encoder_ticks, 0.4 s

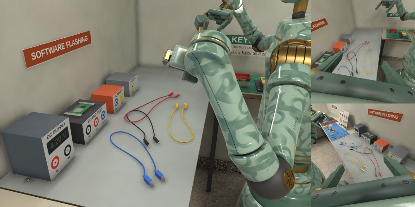R joints 61 58 -11 121 -98 91 -46, 449 -201 356, 34 82 -47, 94 -32 12, 110. L joints 8 51 58 124 -96 118 -83, 337 362 321, 48 -80 -38, -87 -38 -30, 110. Torso joints 269. Base. Camera 116 978 511, 42 -81 -42, -89 -46 0
2743,2711,1922,3430,938,3088,1519,110,2138,2629,2710,3464,954,3394,1106,110,269,0,0,2048

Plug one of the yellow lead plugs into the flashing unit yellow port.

2742,2711,1923,3431,939,3088,1519,110,2138,2629,2711,3465,954,3394,1107,110,269,42,9,2048
